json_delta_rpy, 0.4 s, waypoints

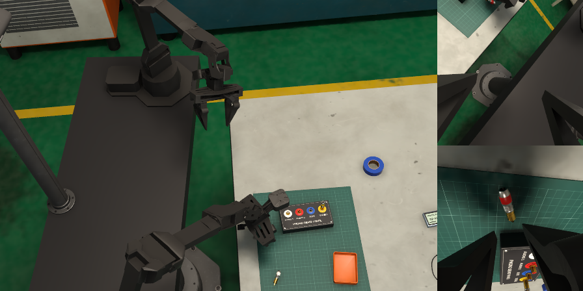R 439 -82 41, 39 20 -90, -45 89 0, 27. L 287 134 257, -7 -52 -85, -82 -45 35, 66. Camera 458 -802 1546, -10 55 -83, 99 6 -8

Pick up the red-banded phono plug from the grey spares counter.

{"right": {"position": {"x": 2.4, "y": 1.9, "z": -26.3}, "rotation": {"roll": 0.2, "pitch": 0.3, "yaw": -0.2}}, "left": {"position": {"x": -0.1, "y": 0.1, "z": -0.1}}}
